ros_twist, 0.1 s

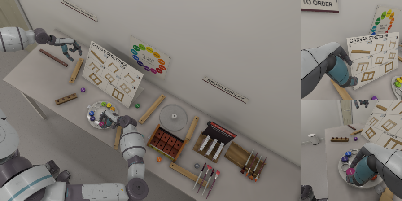R 527 17 39, -54 21 -82, 33 94 2, 15, tips 22 32 154, 23 80 155, 9 55 84. L 652 459 222, 5 -59 -81, -100 -8 0, 31, tips 21 -23 154, 22 -93 155, 9 -54 93. Base. Camera 271 -526 1682, 35 25 -90, 74 -66 10

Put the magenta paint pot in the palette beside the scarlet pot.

right_twist: {linear: {x: 0.000, y: -0.006, z: -0.003}, angular: {x: 0.00, y: 0.00, z: 0.00}}
right_gripper: {position: 0.000}
right_thumb: {thumb_x: 0.000, thumb_y: 0.000, thumb_z: 0.000}
right_index: {index_x: 0.000, index_y: 0.000, index_z: 0.000}
right_middle: {middle_x: 0.000, middle_y: 0.000, middle_z: 0.000}
left_twist: {linear: {x: 0.000, y: 0.000, z: 0.000}, angular: {x: 0.00, y: 0.00, z: 0.00}}
left_gripper: {position: 0.030}
left_thumb: {thumb_x: 0.000, thumb_y: 0.000, thumb_z: 0.000}
left_index: {index_x: 0.000, index_y: 0.000, index_z: 0.000}
left_middle: {middle_x: 0.000, middle_y: 0.000, middle_z: 0.000}
cmd_vel: {linear: {x: 0.000, y: 0.000}, angular: {z: 0.00}}
